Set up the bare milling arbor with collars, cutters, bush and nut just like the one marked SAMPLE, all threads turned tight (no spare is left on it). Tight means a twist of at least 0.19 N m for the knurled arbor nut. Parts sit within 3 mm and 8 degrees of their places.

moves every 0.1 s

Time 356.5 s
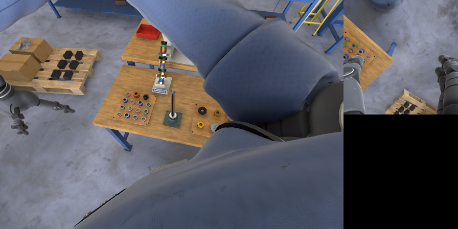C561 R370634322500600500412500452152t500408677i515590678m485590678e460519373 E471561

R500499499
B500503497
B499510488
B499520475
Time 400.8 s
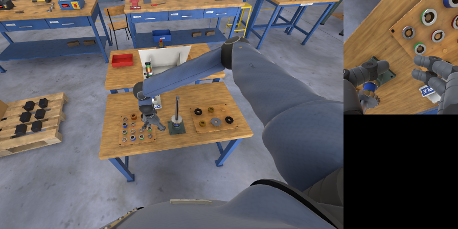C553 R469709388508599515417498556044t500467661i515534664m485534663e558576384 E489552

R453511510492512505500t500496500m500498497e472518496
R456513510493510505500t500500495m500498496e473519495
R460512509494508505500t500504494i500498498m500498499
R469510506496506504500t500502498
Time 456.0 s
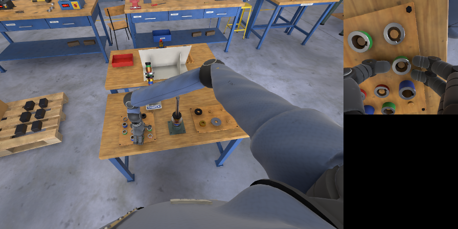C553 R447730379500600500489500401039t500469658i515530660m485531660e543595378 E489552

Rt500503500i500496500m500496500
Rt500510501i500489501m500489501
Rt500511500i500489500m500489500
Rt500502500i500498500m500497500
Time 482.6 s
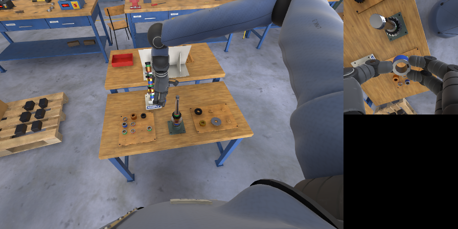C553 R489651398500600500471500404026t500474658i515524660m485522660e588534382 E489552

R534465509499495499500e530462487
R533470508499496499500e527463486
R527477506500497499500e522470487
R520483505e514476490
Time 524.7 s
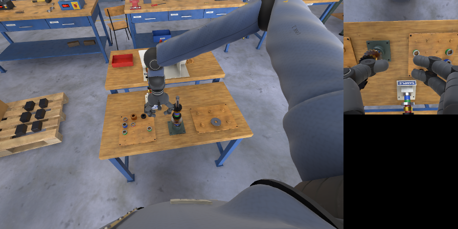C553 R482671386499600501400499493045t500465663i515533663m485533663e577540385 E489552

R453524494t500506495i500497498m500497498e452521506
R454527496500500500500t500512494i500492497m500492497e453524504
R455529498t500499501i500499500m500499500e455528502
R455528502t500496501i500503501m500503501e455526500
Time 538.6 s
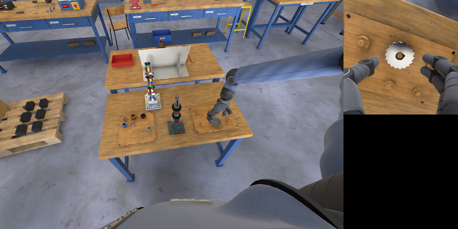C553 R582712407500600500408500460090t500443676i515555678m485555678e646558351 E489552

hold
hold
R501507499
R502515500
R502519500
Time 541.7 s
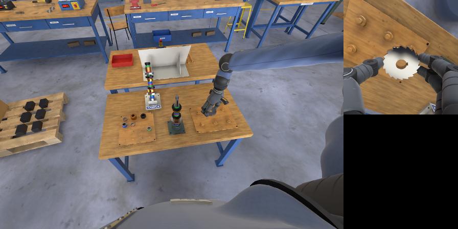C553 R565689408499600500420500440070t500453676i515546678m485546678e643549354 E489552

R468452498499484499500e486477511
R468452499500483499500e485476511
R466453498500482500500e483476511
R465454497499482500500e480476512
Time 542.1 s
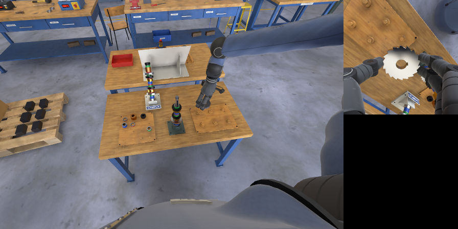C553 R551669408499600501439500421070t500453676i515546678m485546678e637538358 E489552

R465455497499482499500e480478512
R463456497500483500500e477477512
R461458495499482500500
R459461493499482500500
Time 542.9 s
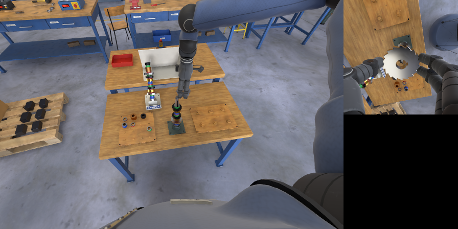C553 R514639404500600500486500401070t500453676i515546678m485546678e613519370 E489552

R450489490499488500500e459495516
R458493492500491500500e465498513
R470496493500494500500e476499508
R484496495
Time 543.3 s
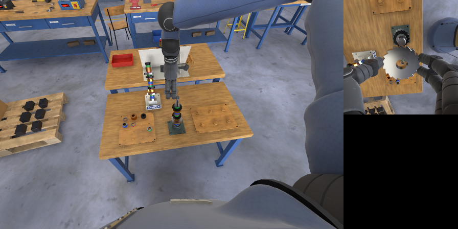C553 R498637401501600499499499400070t500453676i515546678m485546678e597516376 E489552

R496497498500499501500
hold
hold
R507503498
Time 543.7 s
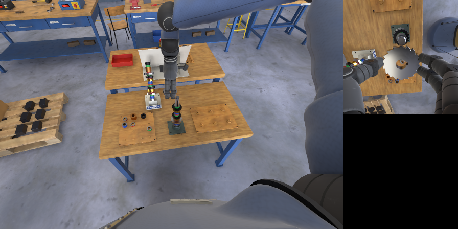C553 R498637401500600499499499400070t500453676i515546678m485546678e596516376 E489552

R515509499
R521511499500500501500
R522510499
R516511499
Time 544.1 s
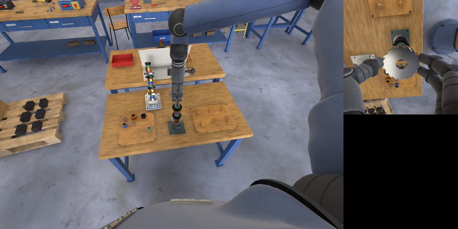C553 R507643401499600499499499400070t500453676i515546678m485546678e605520374 E489552

R506512498
R499513499e500508502
R498513499e499507502
R499513498
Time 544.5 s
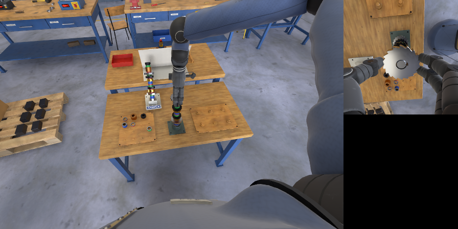C553 R508650401499600499499499400070t500453676i515546678m485546678e605523374 E489552

R500516498
R499522498
R499527498
R499522499
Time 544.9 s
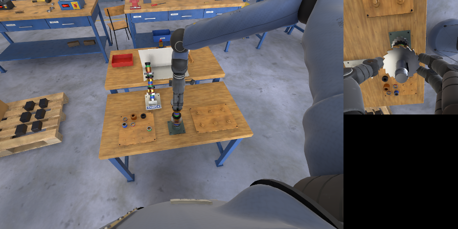C553 R508662401499600499499499400070t500453676i515546678m485546678e604530376 E489552

R499514499
R499505498
hold
hold
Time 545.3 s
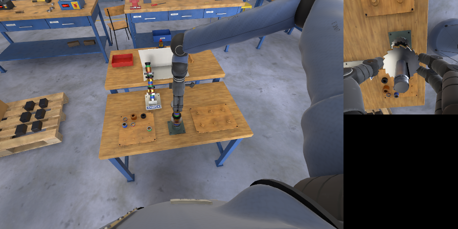C553 R508665401499600499499499400070t500453676i515545678m485546678e604533376 E489552

hold
R499499499t500509499i500493499m500492499
Rt500499500i500499500m500499500e500498500
Rt500498501i500501500m500501500
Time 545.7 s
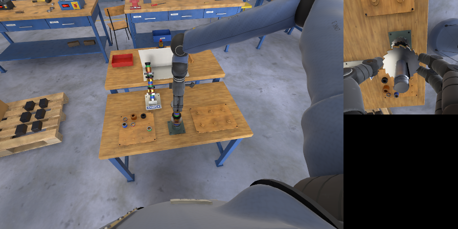C553 R508665401499600499499499400072t500451676i515546678m485546678e603533377 E489552

Rt500498501i500503501m500503501
Rt500497500i500504500m500504500
Rt500497500i500504500m500504500
hold
Rt500498500i500502500
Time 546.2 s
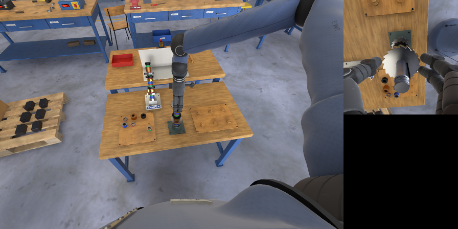C553 R508665401499600499499499400081t500447676i515551678m485551678e603532377 E489552

Rm500501500
hold
Rm500501500
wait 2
R497488499t500496500i500504500m500504500
R493477499
R479473499
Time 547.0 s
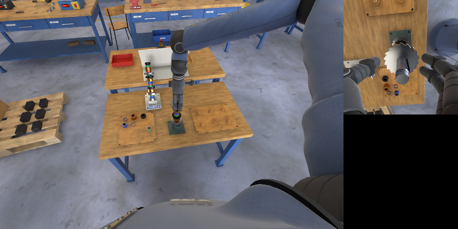C553 R507660401499600499499499400087t500444676i515554678m485554678e603530376 E489552

R465475500500499500500t500505500i500495500m500495500
R454486501500497500500t500512494i500488494m500488494e461494511
R449501501500495500500t500512493i500488493m500488493e453501513
R450513501500493499500t500511489i500487486m500487486
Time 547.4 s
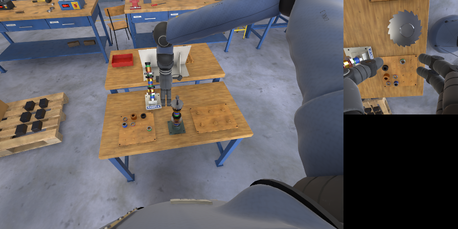C553 R489654402499600499504499400067t500454672i515544673m485544673e586527381 E489552

R454521500500490500500t500513487i500488487m500488487
R457528500501488500500t500511494i500499501m500499501
R460531500501488500500t500507499i500497502m500497502
R461534499501487501500t500496502i500498496m500498496e456521505
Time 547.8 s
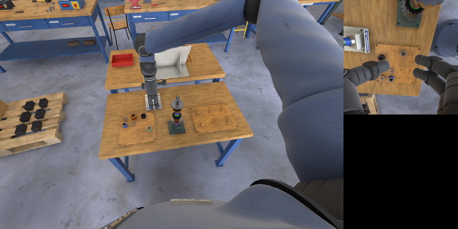C553 R470667403500600498520498402047t500467663i515537668m485537668e565535385 E489552

R463536500501486501500t500496498i500498493m500498493
R464537500501486501500t500499495i500500494m500500494
R466537501502486501500t500502496i500498498m500498498
R467539500502486500500t500502498
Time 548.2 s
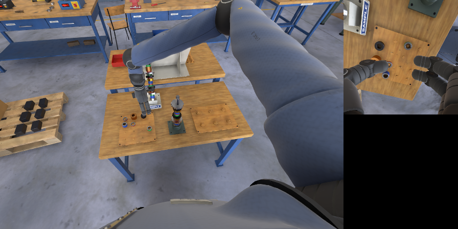C553 R454683404500600498541499409045t500465659i515533660m485533660e546544386 E489552

R467539500502486500500t500502500i500498500
R467541501501487501500t500504500i500496499m500496499
R468540501501488501500t500501500i500499500m500499500e460528492
R468539501502488501500i500501500
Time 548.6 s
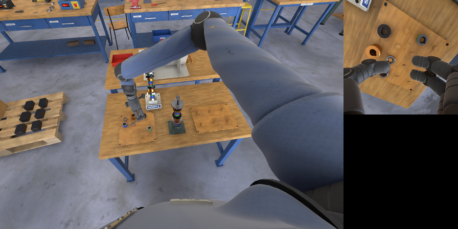C553 R439702404500600498559498419039t500468659i515529660m485530659e527556384 E489552

R470536501502490501500m500501501
R475532501501492500500i500501500
R481522501501495500500m500501500
R490511500502497501500
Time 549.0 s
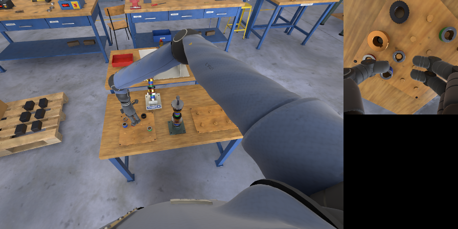C553 R429715405501600499568498427041t500467659i515531660m485530660e513567379 E489552

hold
hold
hold
hold
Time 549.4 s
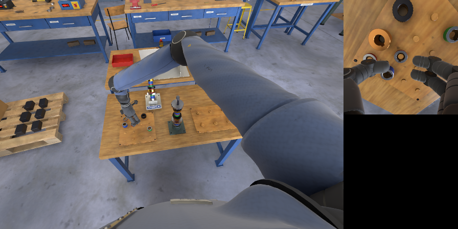C553 R427717406500600500569500428041t500467659i515531660m485531660e513567379 E489552

hold
R499508499
R499517499
R499520499
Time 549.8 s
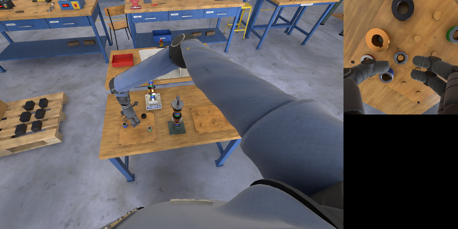C553 R427721406500600500569500428041t500467659i515531660m485531660e512571378 E489552

R500518500500501500500t500503500i500498500m500498500
R500516499i500499500
R500511499i500498500m500498500
R500505498i500499500
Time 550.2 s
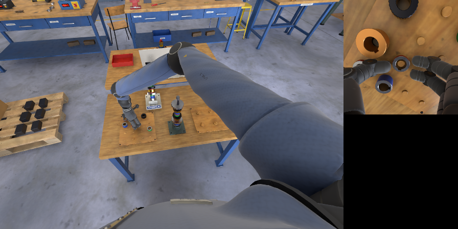C553 R428728406500600500569500427037t500470659i515530660m485529660e510576376 E489552

Rt500499500i500500501
R499499499t500501499i500499500m500498500
Rt500503500i500496500m500496500
Rt500504500i500495500m500495500
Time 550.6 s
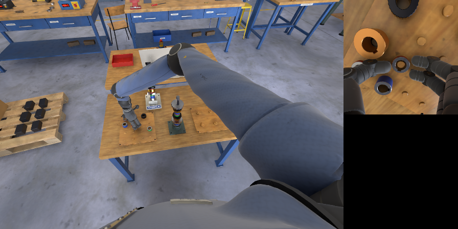C553 R427729406500600500569500427035t500471658i515528660m485527660e510577376 E489552

Rt500504500i500495500m500495500
Rt500503500i500495500m500495500
Rt500503500i500495500m500495500
Ri500495500m500495500
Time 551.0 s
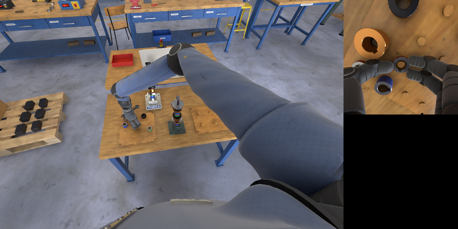C553 R427729406500600500569500427025t500475659i515523660m485522660e510577376 E489552

Rt500499500i500499500m500499500
Rt500501499i500499499m500498499
Rt500502498i500498498m500498498
Rt500504499i500497499m500497499
Rt500504499
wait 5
R500500499
hold
hold
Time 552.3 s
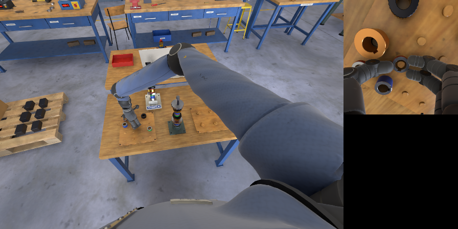C553 R427729406500600500569500427025t500474659i515522660m485521661e510577376 E489552

R500497499
R501493499
R502484499
R504475498500499500500
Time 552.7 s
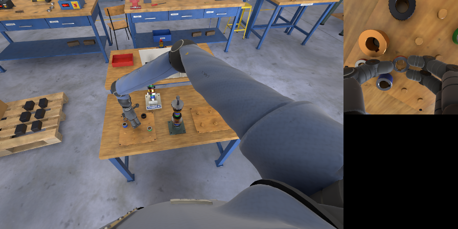C553 R428724405500600500569500428025t500474659i515522661m485521661e512574377 E489552

R511465497500495500500e512471509
R517458496500491500500
R523456495499489500500
R527456495499488499500
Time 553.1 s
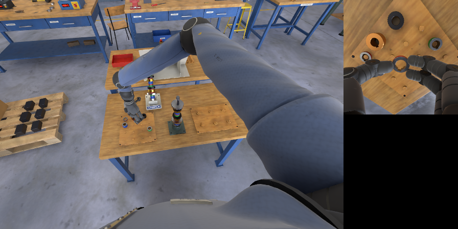C553 R437707404499600501578501438025t500474659i515522661m485521661e522558382 E489552

R529456496499486499500
R530457495499485499500
R531458494499485499500
R532459494499484499500e528459501
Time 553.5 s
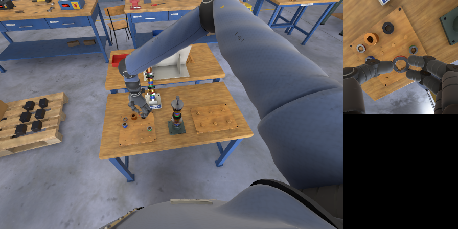C553 R450688402500600501590501457025t500474659i515522661m485521661e535540385 E489552

R532459495499483500500
R533459495499483499500
R534459495499483499500
R533461495499484499500
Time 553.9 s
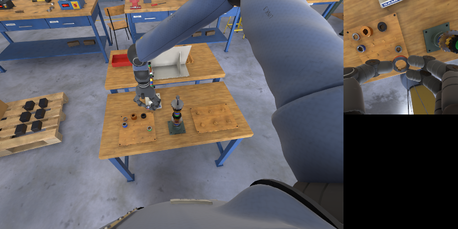C553 R465670400499600501598501482025t500474659i515522661m485521661e550521384 E489552

R534461496499484499500
R535461496499483499500e541479494
R536462496499484499500e545482493
R538465497499485499500
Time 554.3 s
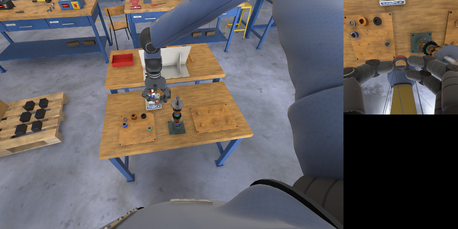C553 R481654399500600500600500506025t500474659i515522661m485521661e568509380 E489552

R540467497499485499500
R542471497499486499500e546488488
R543477497500487499500e551500489
R543483498500489499500e546499488
